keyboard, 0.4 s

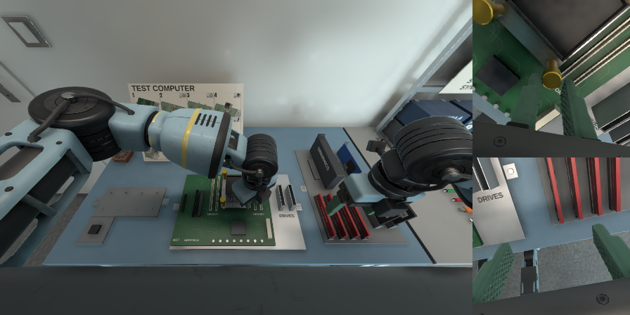R 271 367 146, 0 100 0, 100 0 1, 84. L 47 451 205, -1 100 -1, 83 1 56, 22. Base. Head 0 50. Camera 525, 0 77 64, 100 0 0

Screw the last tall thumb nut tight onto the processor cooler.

L> a16 w3 x2
